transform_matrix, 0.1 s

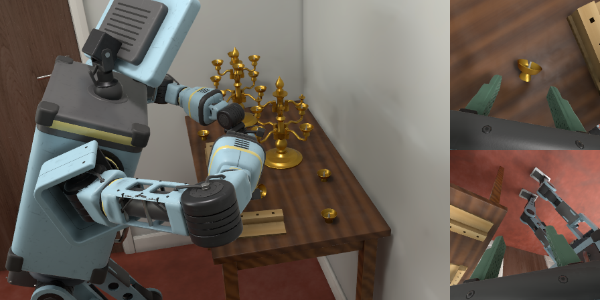R 333 -146 253, -25 20 -95, -72 -70 4, 60. L 482 274 83, 24 -24 -94, -69 -72 1, 68. Base. Camera 249 -1234 1055, 9 86 -50, 99 -14 -8
right matrix: 0.652 -0.717 -0.248 0.333 -0.690 -0.696 0.198 -0.146 -0.314 0.042 -0.948 0.253; gripper: 0.060
left matrix: 0.679 -0.695 0.237 0.482 -0.651 -0.719 -0.243 0.274 0.340 0.011 -0.941 0.083; gripper: 0.068
base: 0.000 0.000 0.000

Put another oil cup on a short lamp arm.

right matrix: 0.652 -0.717 -0.248 0.333 -0.690 -0.696 0.199 -0.147 -0.315 0.041 -0.948 0.253
left matrix: 0.712 -0.699 0.071 0.500 -0.694 -0.715 -0.085 0.256 0.110 0.012 -0.994 0.091
